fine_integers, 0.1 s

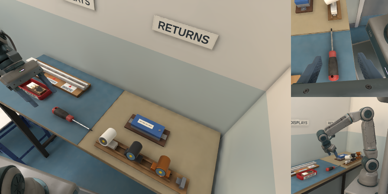R 355 73 969, -11 -63 -77, -98 18 -1, 70. Camera 65 -336 1433, 67 10 -73, 27 -96 12
35456,7339,96918,16212,-19600,6001,6973

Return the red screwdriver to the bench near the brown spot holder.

done
